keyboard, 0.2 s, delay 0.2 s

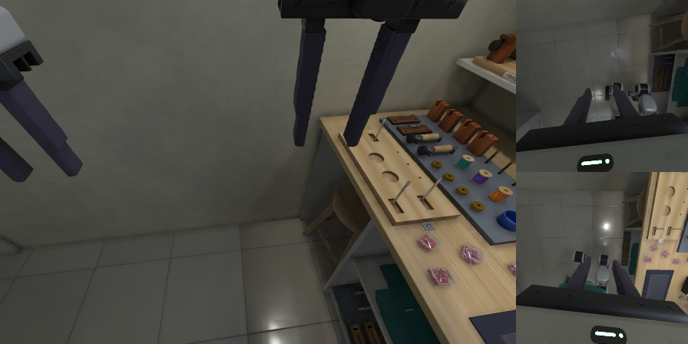R 81 158 214, 0 100 0, 100 0 -1, 51. L -278 203 202, 0 100 0, 99 0 17, 51. Base. Camera 482, 0 73 69, 100 0 0

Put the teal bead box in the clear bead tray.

B 1 0 -0.3
